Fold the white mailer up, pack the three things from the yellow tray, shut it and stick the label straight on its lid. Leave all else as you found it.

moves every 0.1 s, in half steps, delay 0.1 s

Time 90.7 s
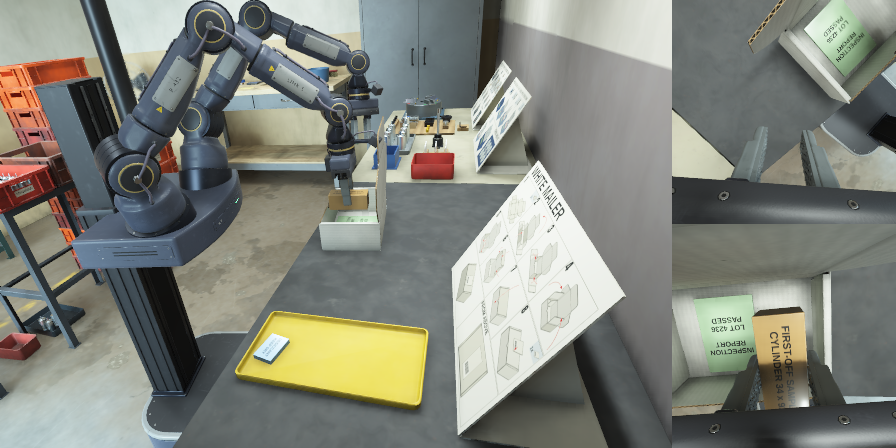C527 R502609486505600499483500402040e439501475 L515589554498598482413489451031e445496568

R501582498
R498556496
R498534496
R499518497
R499512497500500500513
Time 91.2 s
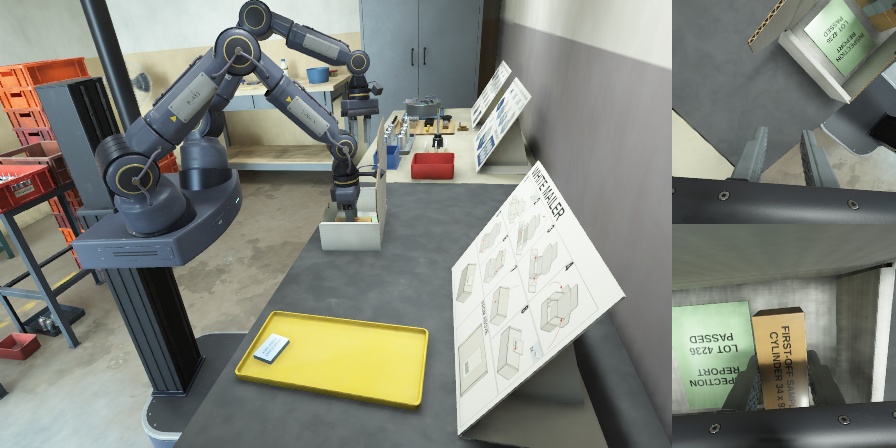C527 R503629488505600500483501402040e448512478 L515589554498598482413489451031e445496568

hold
R497500498
hold
hold
hold
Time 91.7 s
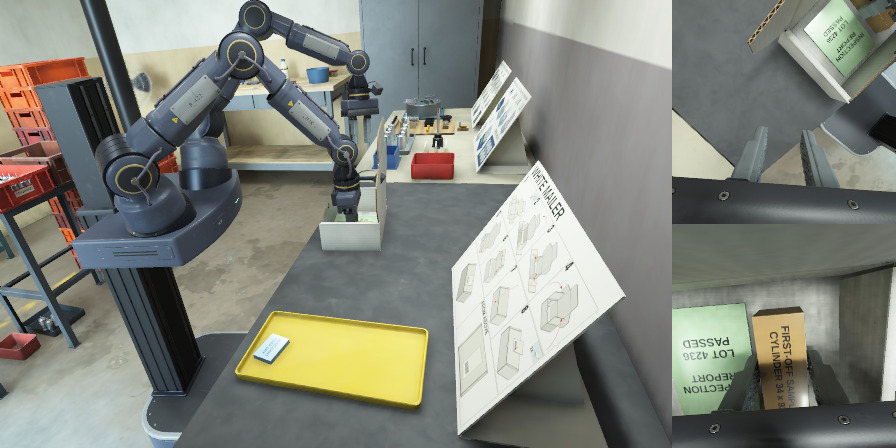C527 R503631488506600500483501402053e449513478 L515589554498598482413489451031e445496568

hold
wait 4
R498498496
hold
hold
hold
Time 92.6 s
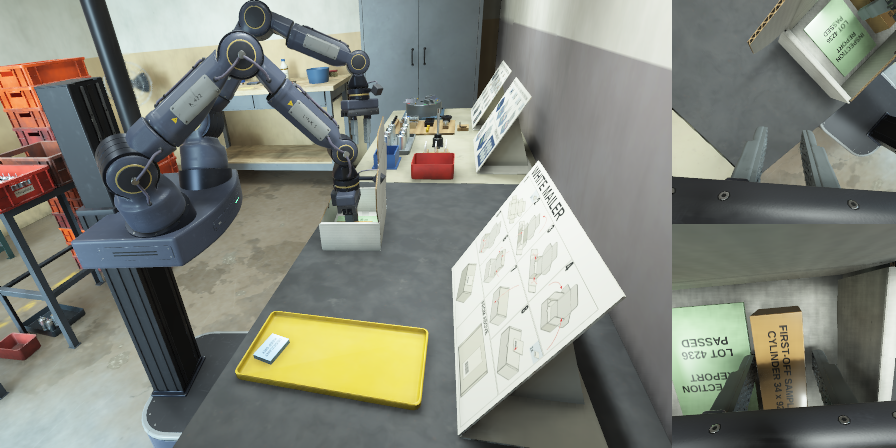C527 R503631487505600500483500402053e449513478 L515589554498598482413489451031e445496568

R497486498
R496468500
R496442500
R495420497
R492404490
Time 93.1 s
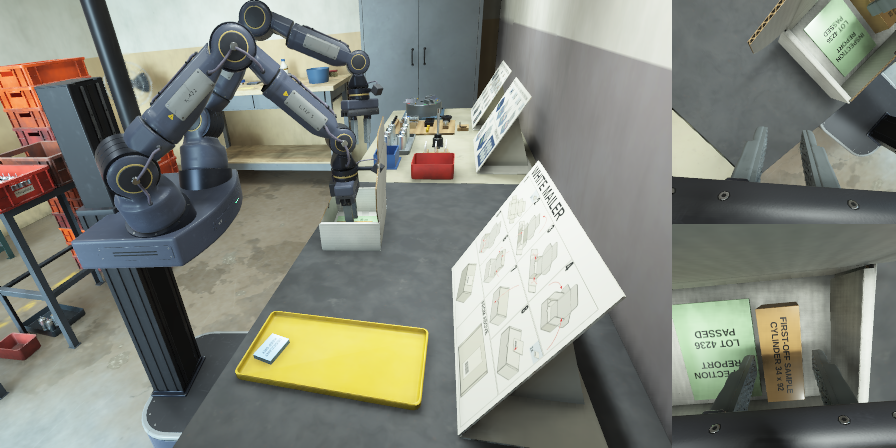C527 R502620487506600500483501402053e444506476 L515589554498598482413489451031e445496568

R485402476500500500525
R476426442500502500500
R466462409
R461490391499506502500
R460500388499508502500
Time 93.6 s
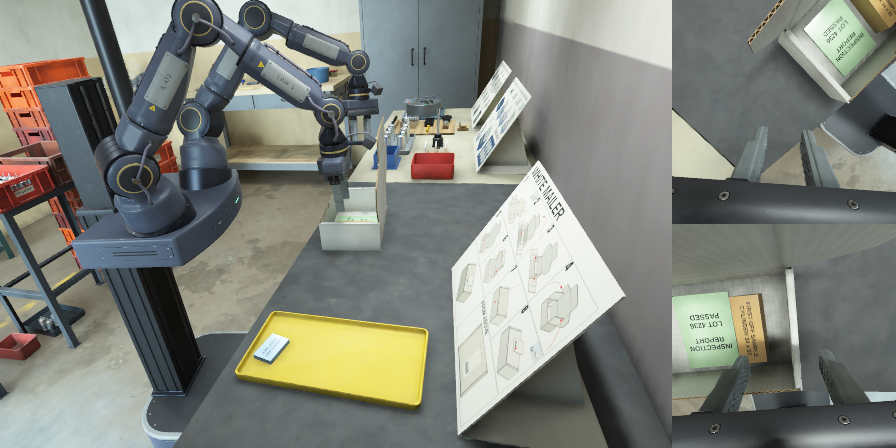C527 R497604473506600500481501402073e435495467 L515589554498598482413489451031e445496568

R460504388501510503500e487484446
R457504389501510503500
R456508388501512503500
R455510392499512502500
R453512393499512502500
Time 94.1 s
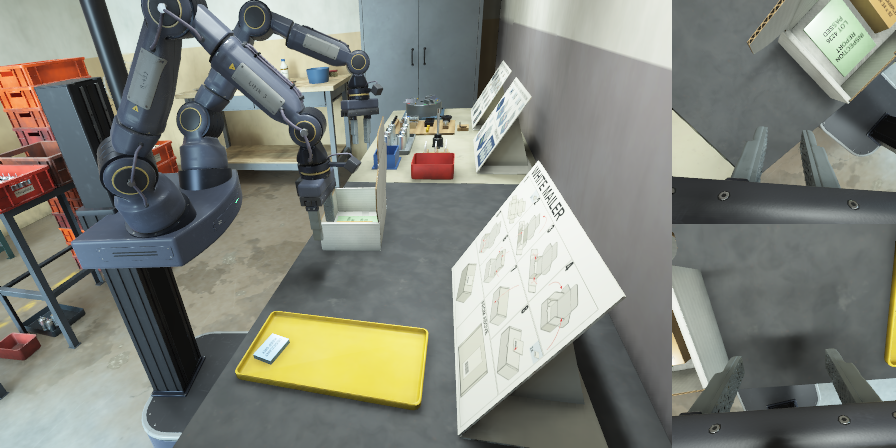C527 R485606443504600500472501404078e430490451 L515589553498598482413489451031e445496568

R453514393500512500500
R453514393502512501500
R453514393501512503500
R453514396501512503500
R453514393499512502500
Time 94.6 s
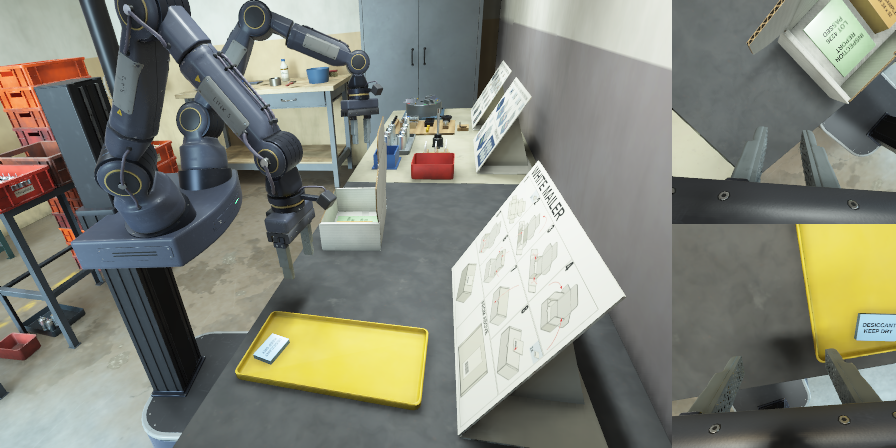C527 R471611412502600500460501408078e426490433 L515589553498598482413489451031e445496568

R453514393499510502500
R455514400499510502500
R460512415499510502500
R469508434500508500500
R482502465500504500500
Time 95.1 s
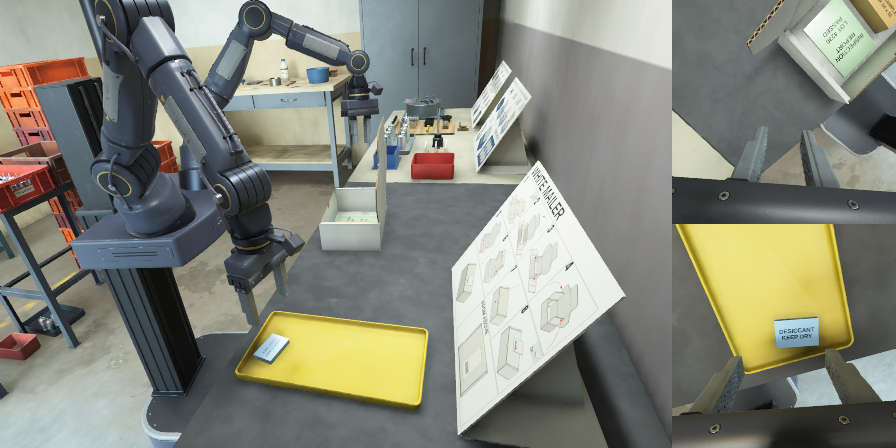C527 R461614387501600500452501412078e424494420 L515589553498598482413489451031e445496568

hold
hold
hold
R497500501
hold
R497510501
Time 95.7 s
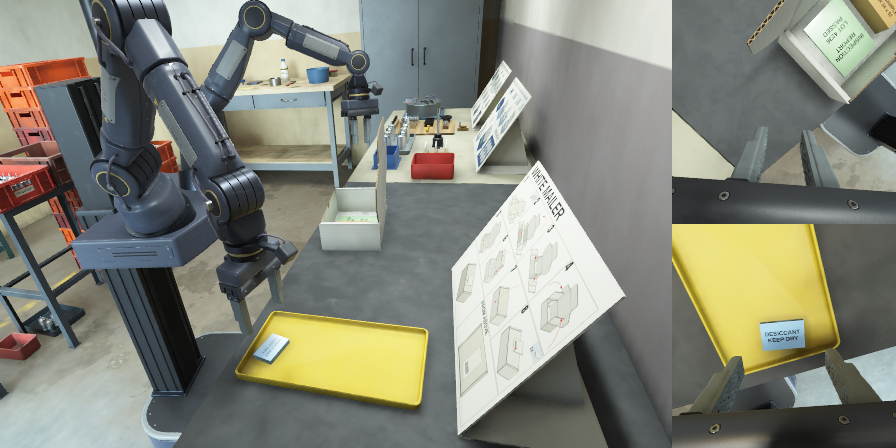C527 R460615385501600500452500412078e424494419 L515589553498598482413489451031e445496568

R499530502
R501544503
R501548503
R499548502
R499548502
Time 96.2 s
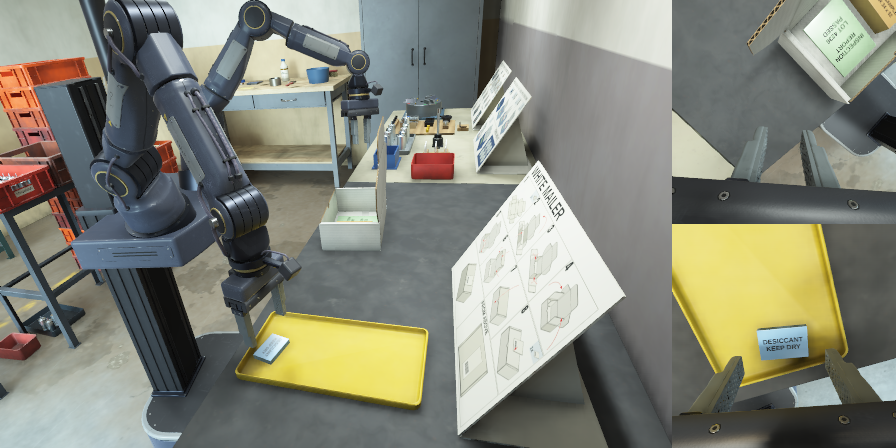C527 R460624386500600500452500412078e431501416 L515589553498598482413489451031e445496568

R499542502
R499534502
R499526502
R497514501
R499506502
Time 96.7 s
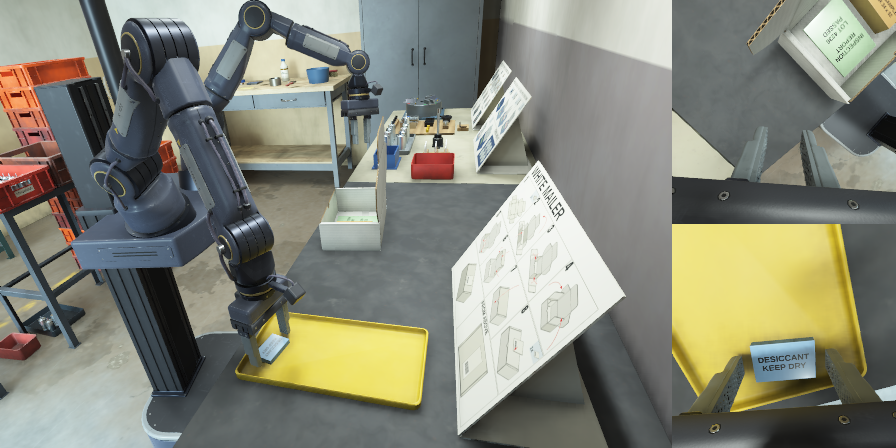C527 R460635386500600500452500413078e435506413 L515589553498598482413489451031e445496568

hold
hold
R498498499500500500472
hold
hold
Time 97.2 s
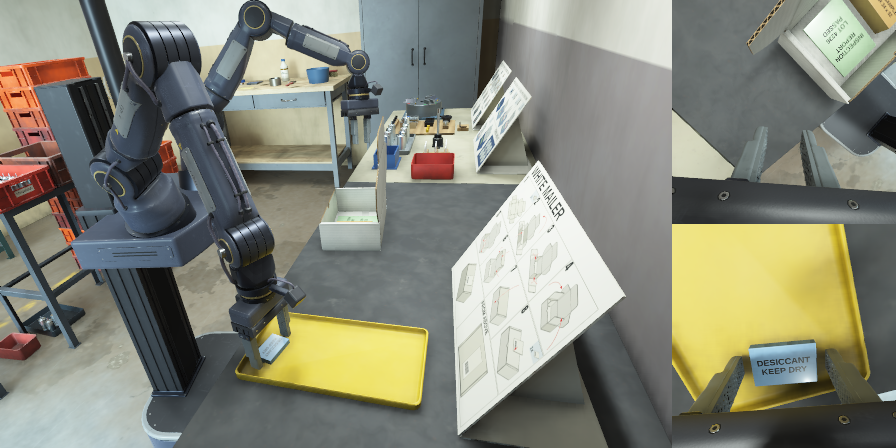C527 R460635386501600500452500412078e435507412 L515589553498598482413489451031e445496568

R499500502
hold
hold
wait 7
R498500503
hold
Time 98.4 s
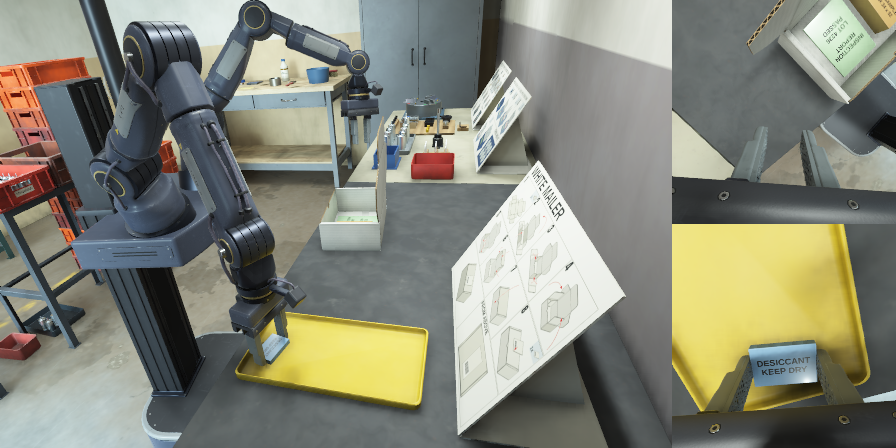C527 R460635386500600500452500412059e435507412 L515589553498598482413489451031e445496568

R499500502
hold
R499498502
R499488502
R501472503e496484517
R503452514
R508438532
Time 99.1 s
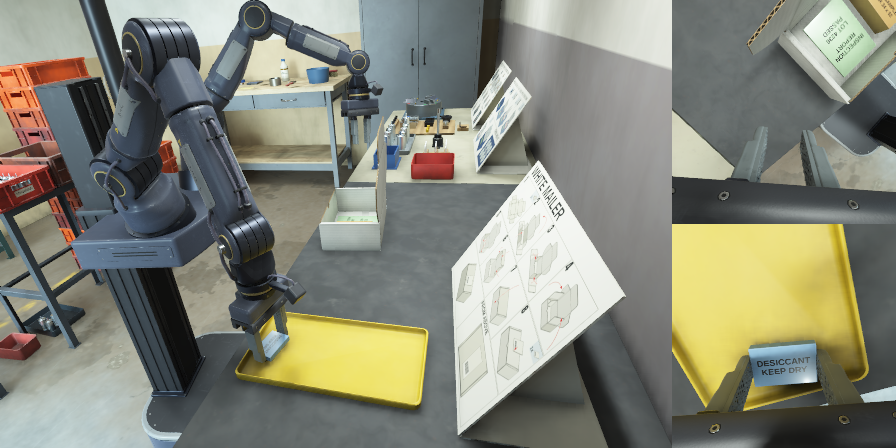C527 R461633386501600500452500412059e434505414 L515589553498598482413489451031e445496568

R519440562500498500500
R530452591500494500500
R535462604499492502500
R537468605501490503500
R537470605502488501500
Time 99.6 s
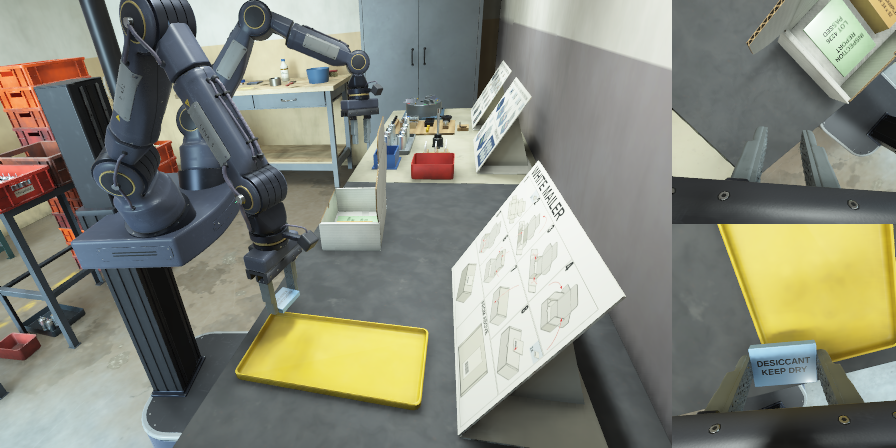C527 R467619405501600500455500411059e431495429 L515589553498598482413489451031e445496568

R535470608501488498500
R535470608501488498500
R538470608500488500500
R539472606500488500500
R536474607500486500500
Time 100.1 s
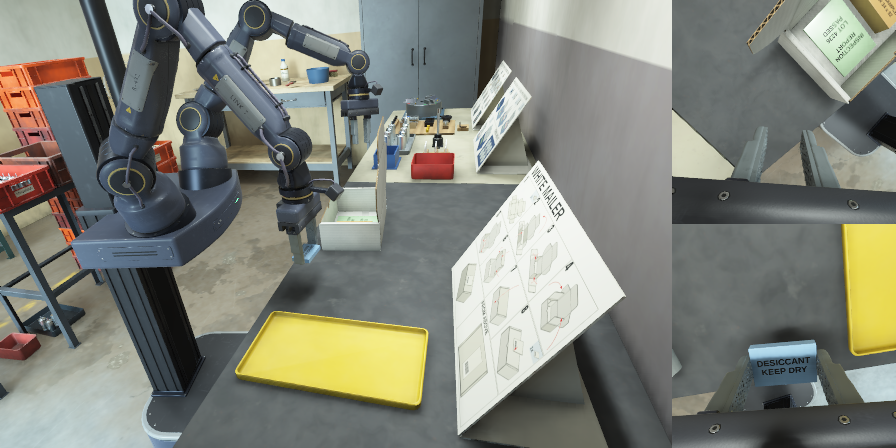C527 R479610436500600500466500406059e431490449 L515589553498598482413489451031e445496568

R535480608503486499500
R537486605501488498500e513512561
R540492607500490500500
R540496612500490500500
R538498610501490498500
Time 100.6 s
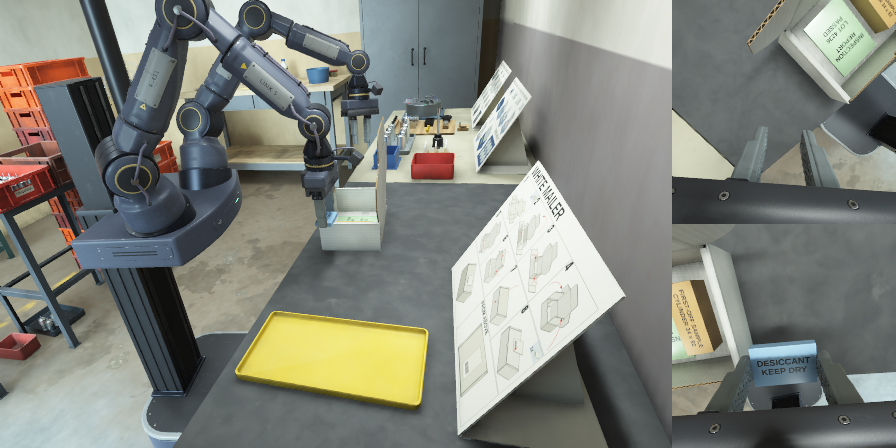C527 R490606465500600500477500403059e434494465 L515589553498598482413489451031e445496568

R538498608501490498500
R538498608
R539500606
R539506606
R534520598
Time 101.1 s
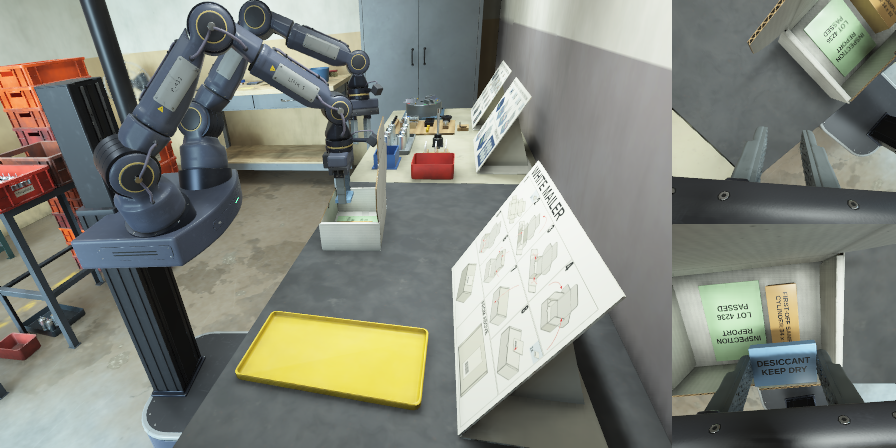C527 R501606495500600500482500402059e439504481 L515589554498598482413489451031e445496568

R525554571
R516586539
R507594512503498499500
R503584499
R499562497
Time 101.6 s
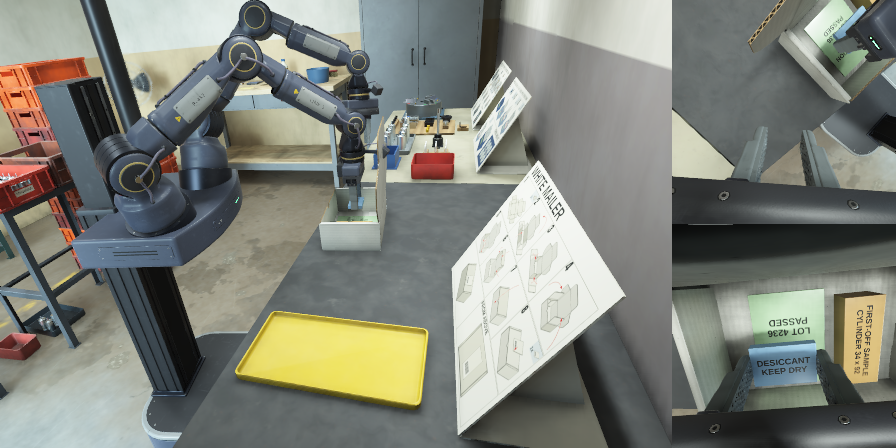C527 R507625509500600500483500401059e448520489 L515589554498598482413489451031e445496568

R499538497
R498518496
R498510496500500500514
R498506499
R498502499
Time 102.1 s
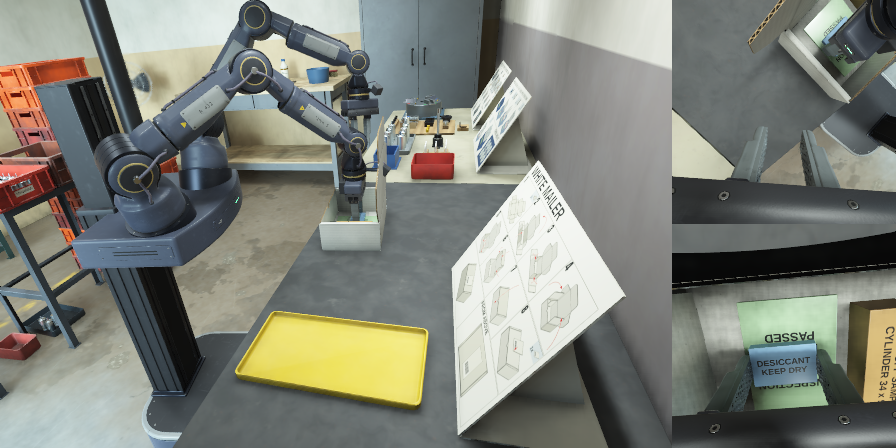C527 R507633509500600500483500401059e450524489 L515589554498598482413489451031e445496568

hold
hold
hold
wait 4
R498498496
hold
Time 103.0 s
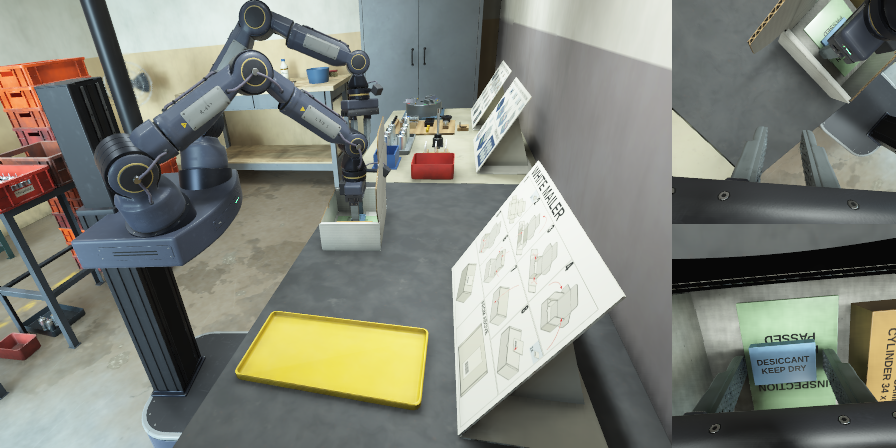C527 R507634509500600500483500401073e450524489 L515589554498598482413489451031e445496568

R498498496
hold
hold
R498486499e491494506 L521486485481524492500
R497468498e488484504 L545476474464548486500
R497442501 L555472474457556482500
